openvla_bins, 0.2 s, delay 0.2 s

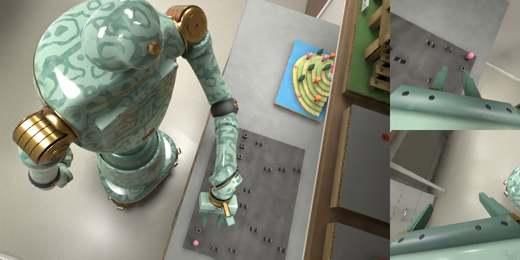R -647 82 1410, -48 -53 71, 81 5 58, 110. L 53 296 985, -15 77 62, -99 -11 -11, 36. Base. Camera 1945, 11 -34 -93

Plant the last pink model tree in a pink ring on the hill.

128 128 128 128 128 128 255 119 135 124 129 131 131 83 128 128 128
